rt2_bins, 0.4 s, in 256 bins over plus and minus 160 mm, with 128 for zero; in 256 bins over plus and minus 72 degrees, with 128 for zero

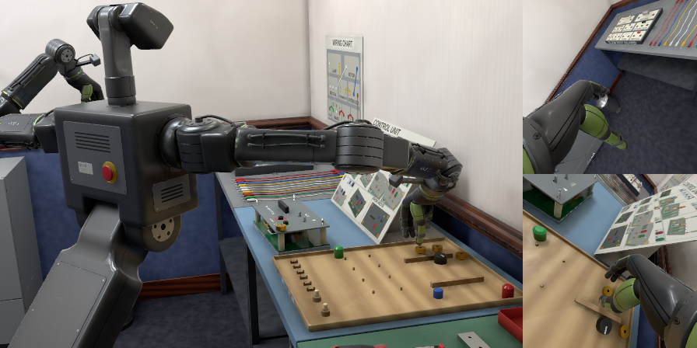R 471 -487 55, -2 0 -100, 66 75 -1, 36, tips 15 21 124, 23 72 125, 6 73 125, -10 40 66, -21 40 59. L 299 500 322, 0 0 -100, -94 -35 1, 96, tips 15 12 123, 21 -106 124, 4 -106 125, -13 -107 122, -28 -104 102. Base. Camera -821 -1066 579, 75 61 -25, 62 -78 -5

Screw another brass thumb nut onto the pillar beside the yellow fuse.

0 136 124 125 128 128 128 158 128 128 128 128 128 128 128 128 128 128 128 128 128 128 128 128 128 128 128 128 128 0 128 128 128 128 128 128 128 128 128 128 128 128 128 128 128 128 128 128
